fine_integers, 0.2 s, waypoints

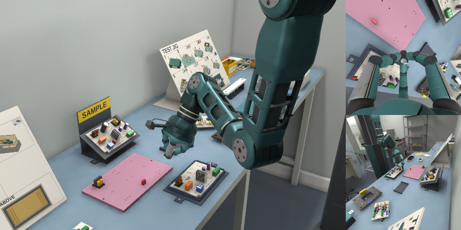R 455 -75 97, 46 -10 -88, 34 -90 28, 15, tips 0 -14 152, 14 8 152, -15 9 152. Base. Camera -229 600 692, 63 -63 -44, -71 -71 0
45501,-7463,9718,28043,5934,6546,1541,0,-1448,15180,1367,789,15215,-1538,888,15154,0,0,0

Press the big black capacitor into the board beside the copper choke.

43601,-8044,9686,30163,-500,5292,112,0,281,14240,-966,-501,13681,689,-399,13728,8,0,-2
